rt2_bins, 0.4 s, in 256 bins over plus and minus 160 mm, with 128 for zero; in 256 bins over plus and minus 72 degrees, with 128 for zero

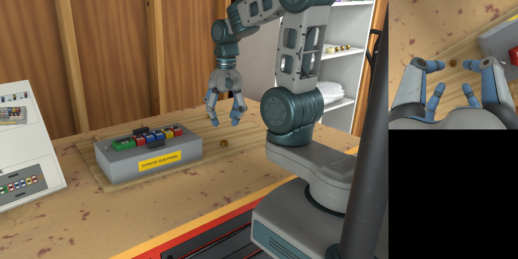R 482 -22 108, 0 1 -100, 98 17 0, 64, tips 0 -39 158, 42 0 158, 0 44 158, -41 0 158. Base. Camera -246 622 476, 75 -54 -39, -59 -81 -1

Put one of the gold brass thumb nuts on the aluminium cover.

0 128 128 123 128 128 128 188 128 131 128 122 128 128 128 121 128 133 128 128 128 128 128
